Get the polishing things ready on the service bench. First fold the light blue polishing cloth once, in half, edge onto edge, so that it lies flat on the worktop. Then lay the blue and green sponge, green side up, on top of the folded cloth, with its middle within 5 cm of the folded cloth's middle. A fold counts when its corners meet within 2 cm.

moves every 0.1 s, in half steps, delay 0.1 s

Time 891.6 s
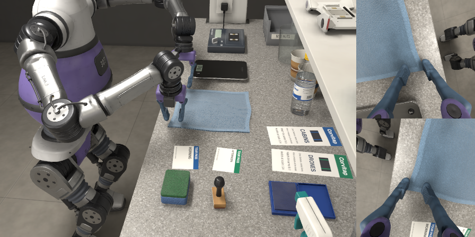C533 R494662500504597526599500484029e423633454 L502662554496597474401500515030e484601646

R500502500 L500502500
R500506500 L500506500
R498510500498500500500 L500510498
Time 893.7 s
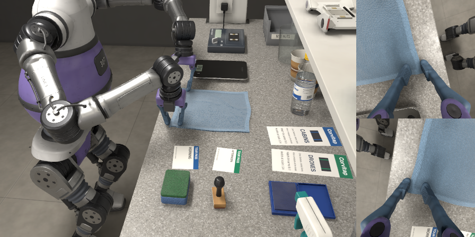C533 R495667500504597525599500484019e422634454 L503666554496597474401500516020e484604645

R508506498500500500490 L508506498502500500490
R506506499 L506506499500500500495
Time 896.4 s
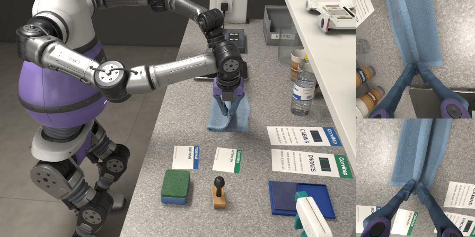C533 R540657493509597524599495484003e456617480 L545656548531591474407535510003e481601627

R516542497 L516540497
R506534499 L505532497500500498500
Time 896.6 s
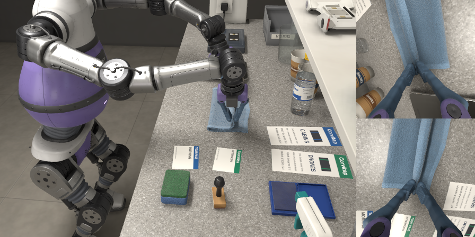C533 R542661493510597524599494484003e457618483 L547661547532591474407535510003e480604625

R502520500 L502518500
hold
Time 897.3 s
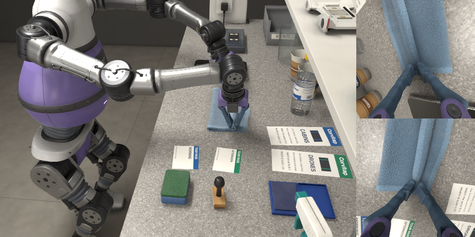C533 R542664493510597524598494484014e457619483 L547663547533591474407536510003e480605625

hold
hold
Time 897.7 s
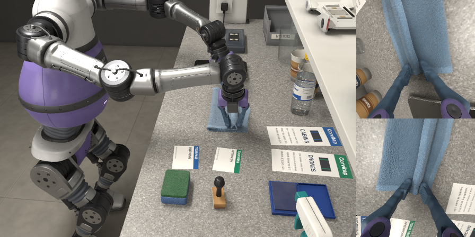C533 R542664493510597524598494484018e457619483 L547663547533591474407536510018e480605625

R520492496498500490500 L520490498498500492500
R530490496500500488500 L530490496498500488500
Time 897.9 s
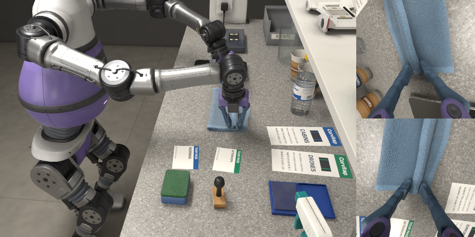C533 R544663492513596523598490484018e457618483 L549662547535590473408539510018e480605624

R534492495499500486500 L533492493499500484500
R534484495497500484500 L531484494499500486500
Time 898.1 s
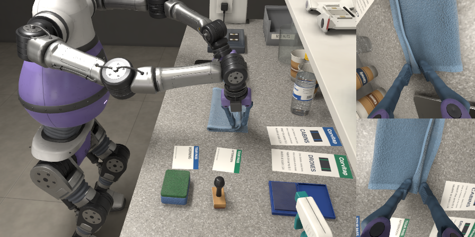C533 R548662492518596523598486484018e458617485 L553661547540587473411544510018e479605623

R526464495497500486500 L524464495498500488500
R508448490497500495509 L511448502495502495505
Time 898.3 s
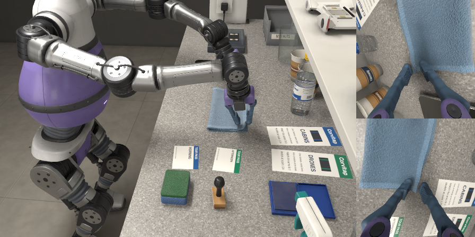C533 R551659491523595522597480484018e459615485 L556657546544585472413548509018e479604622

R487442478496500501500 L496446513493502505500
R469446459495500505521 L485448529490504512513
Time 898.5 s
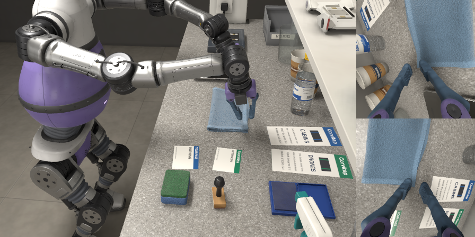C533 R550652489523595520597480484027e458612483 L556651547543585470412547509019e480601625

R451458438493500507500 L476448545489506516500
R441468426493500507514 L473450560487506519508
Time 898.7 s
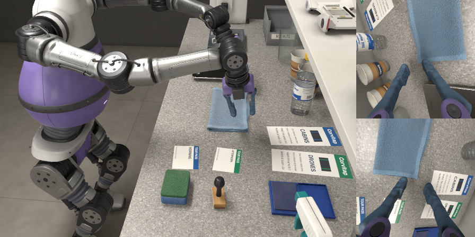C533 R545647483521596518597482485040e455611478 L553646552537586465410542509031e482598634

R435478419493500507500 L470456567488506521500
R434486415494498509514 L469462571486506521508
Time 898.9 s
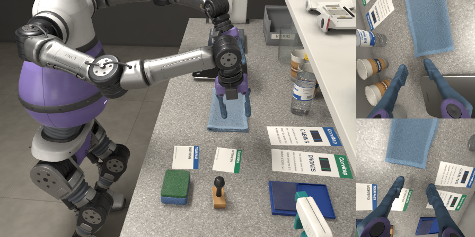C533 R538645474518597515598484485053e450611471 L550641559530587460407536509039e484596644

R432490416494498509500 L468468576486508521500
R433492417494500509515 L468472578486508521503
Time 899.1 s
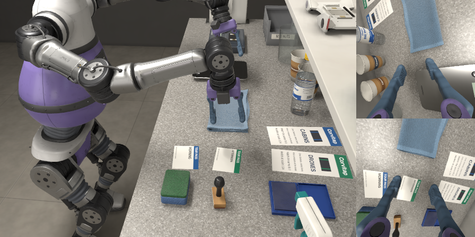C533 R530644464515598513598487486066e445611465 L547637568523586455405530510047e484596654

R432496414492500510500 L468474578486506521500
R434500413492500510513 L472478573487506519500
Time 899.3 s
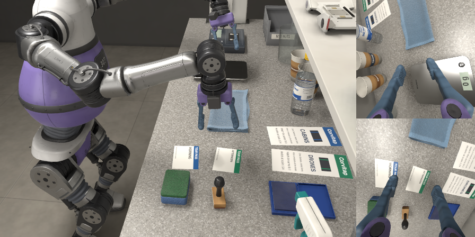C533 R523643455511599510599490487081e440610460 L543634576515585450403524510050e483597664

R434502415492500510500e457504468 L476482564489506516500
R432504416493500507500 L480486553491506514500
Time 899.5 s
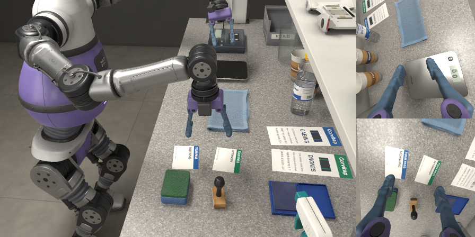C533 R515643446508599507599493487092e435610456 L541631583510584446402518511050e482598671

R432506414493500507500 L483490540494504511500
R437508419494500509500 L489494525496502509500
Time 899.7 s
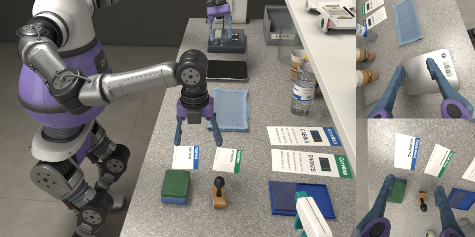C533 R508644436506600505599495487092e430611453 L539630588505582444402515512050e481599675

R446508431493500507500 L494498511
R459510447495500505500
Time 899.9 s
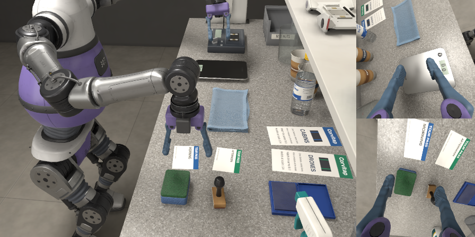C533 R502645428503600502599498487092e426610450 L538630589503582442402513513050e480599676

R469514459495500505500
R480512473
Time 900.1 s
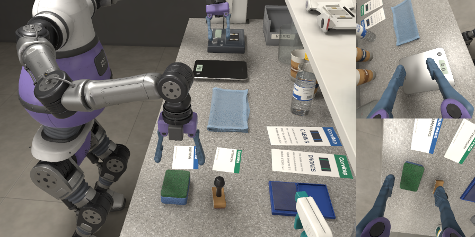C533 R498646424501600501599499487092e424610449 L538630589503582443402513513050e480599676

L502500500
hold
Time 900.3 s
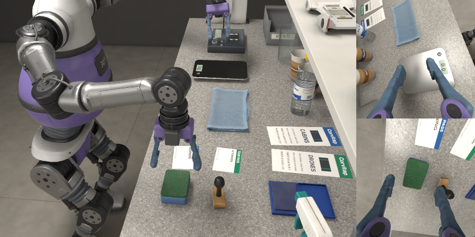C533 R497647422501600500599500487092e424610449 L538630589503582443402513513050e480599676

R500500500
hold
R498506500
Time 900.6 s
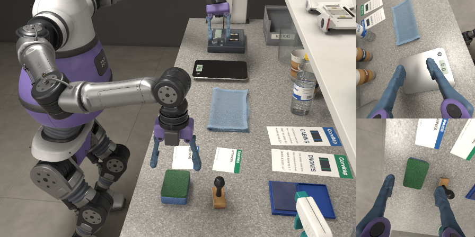C533 R497647422500600500599500487092e424610449 L538630589503582443402513513050e480599676

R496518503500500502500
R496534503
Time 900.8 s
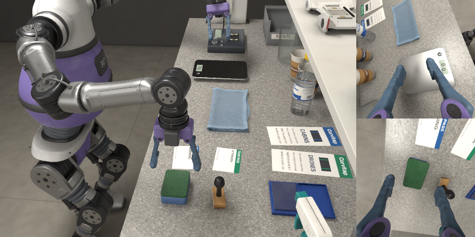C533 R497648422500600500599500487092e423611449 L538630589503582443402513513050e480599676

R498552502
R500560500
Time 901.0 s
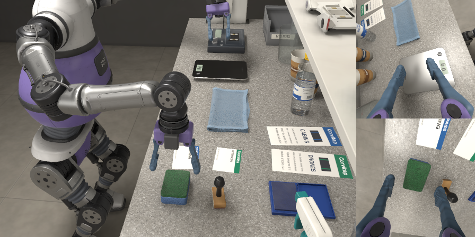C533 R496652423500600500599500487092e422613449 L538630589503582443402513513050e480599676

R500558500
R500548500
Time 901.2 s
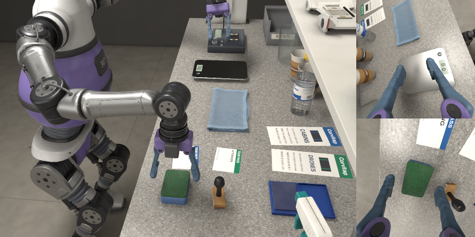C533 R496659423499600500599501487092e422616449 L538630589503582443402513513050e480599676

R500532500
R500518500
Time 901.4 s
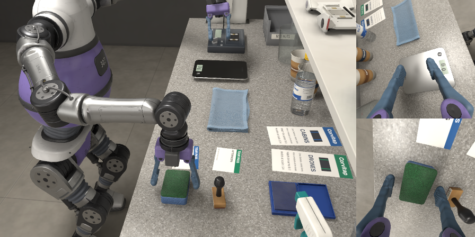C533 R496664423499600500599501487092e421617449 L538630589503582443402513513050e480599676

hold
hold
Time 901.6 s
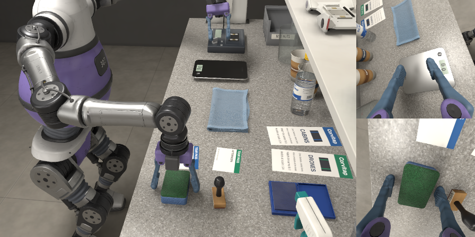C533 R496665423499600500599501487092e421617449 L538630589503582443402513513050e480599676

R500498500498500500460
R500500500498500500460
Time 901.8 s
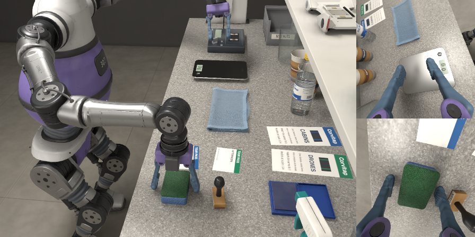C533 R496665423500600500599501487092e421617449 L538630589503582443402513513050e480599676

R500500500500500500460
R500500500500500500466
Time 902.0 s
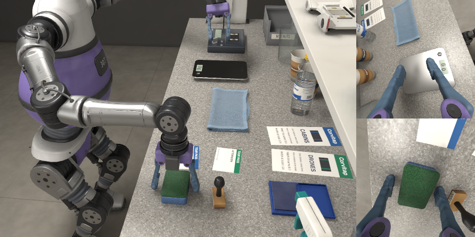C533 R496665423499600500599501487073e421617449 L538630589503582443402513513050e480599676

hold
R500500500500500500494
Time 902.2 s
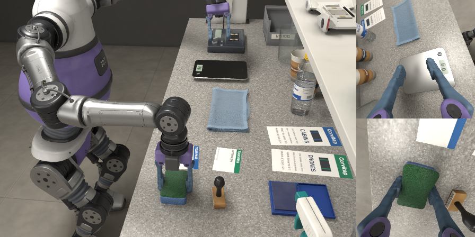C533 R496665423499600500599501487054e421617449 L538630589503582443402513513050e480599676

hold
R500500500500500500490
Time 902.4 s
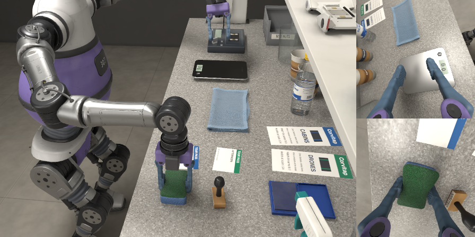C533 R496665423499600500599501487050e421617449 L538630589503582443402513513050e480599676

R500498500500500500490
R500484500500500500507
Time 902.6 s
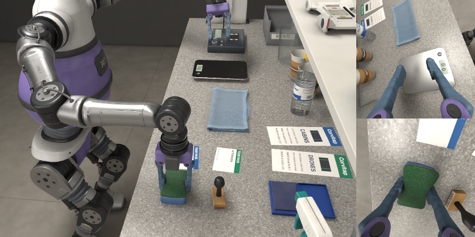C533 R496665423499600500599501487043e421617448 L538630589503582443402513513050e480599676

R500464500
R500444500
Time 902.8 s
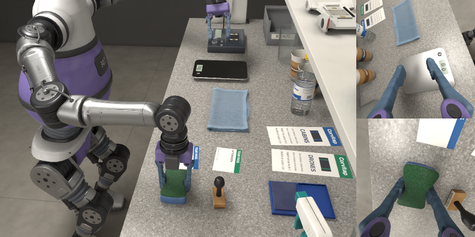C533 R496663423499600500599501487047e421616448 L538630589503582443402513513050e480599676

R500438500500500500497
R500460500
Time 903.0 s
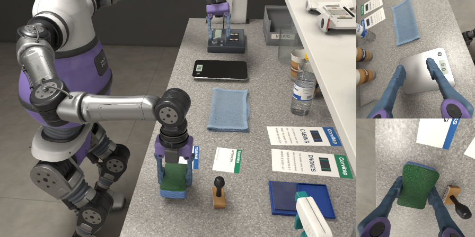C533 R496656423500600500599500487052e422613448 L538630589503582443402513513050e480599676

hold
R500500500500500500490
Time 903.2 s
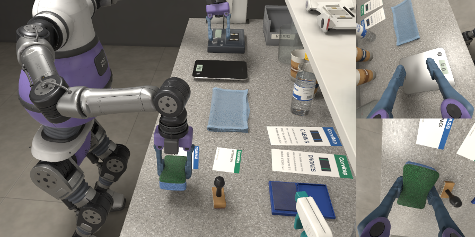C533 R496653423500600500599500487050e422613448 L538630589503582443402513513050e480599676

R500500500500500500490
R500500500500500500507
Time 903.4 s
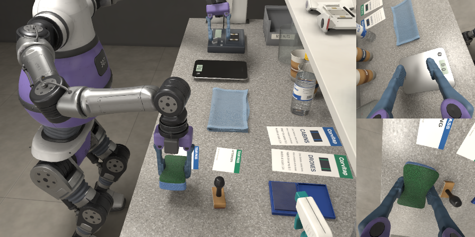C533 R496653423500600500599500487043e422613448 L538630589503582443402513513050e480599676

hold
hold
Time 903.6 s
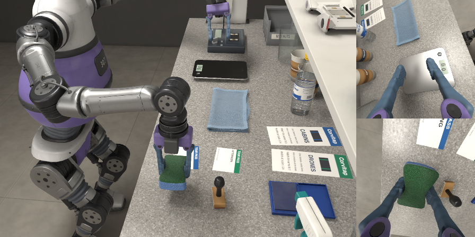C533 R496653423500600500599500487051e422613448 L538630589503582443402513513050e480599676

R500500500500500500497
hold
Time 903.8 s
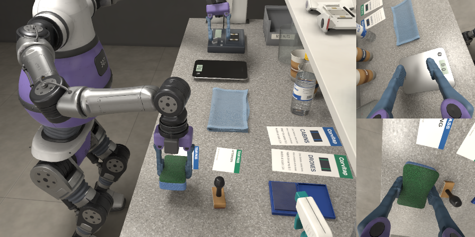C533 R496653423500600500599500487052e422613448 L538630589503582443402513513050e480599676

R503498504
R511494522
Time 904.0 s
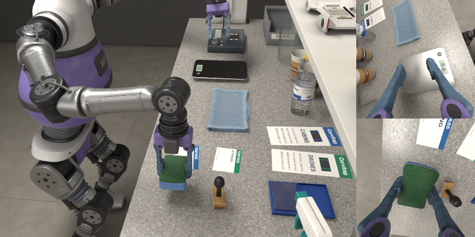C533 R496653423500600500599500487050e422613448 L538630589503582443402513513050e480599676

R521488547
R532486571
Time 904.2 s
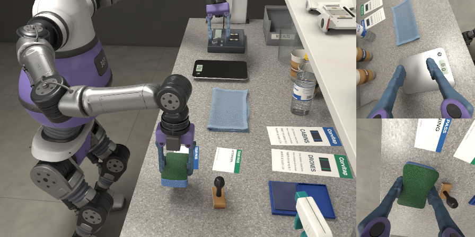C533 R499652428500600500599500487050e423613449 L538630589503582443402513513050e480599676

R539488586
R546490599
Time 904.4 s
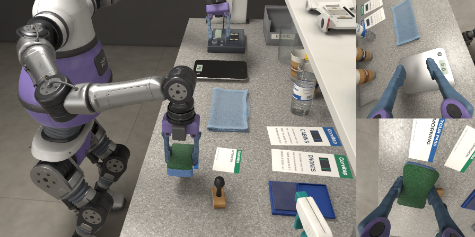C533 R503650437500600499599500487050e426613451 L538630589503582443402513513050e480599676

R549492604
R552494608502502500500
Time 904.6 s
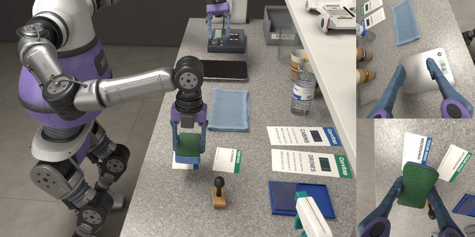C533 R508649449500600499599500487050e431614454 L538630589503582443402513513050e480599676

R550498608
R550500610
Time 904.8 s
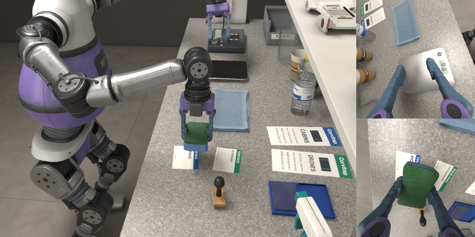C533 R514649461500600500599500486050e437614458 L538630589503582443402513513050e480599676

R550500608
R550502608
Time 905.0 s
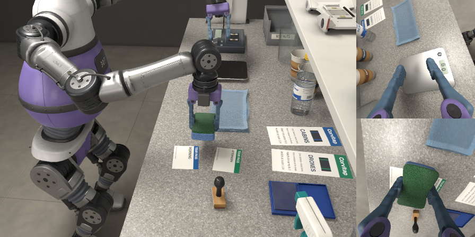C533 R520649473500600500599500486050e443614464 L538630589503582443402513513050e480599676

R550504608
R552508608
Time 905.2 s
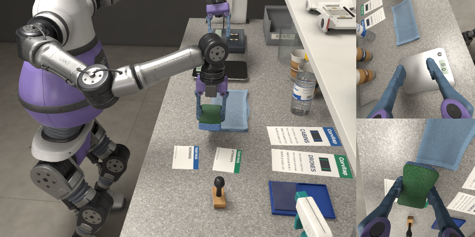C533 R525649485499600500599501486050e449614470 L538630589503582443402513513050e480599676

R552510608
R550516608500502500500
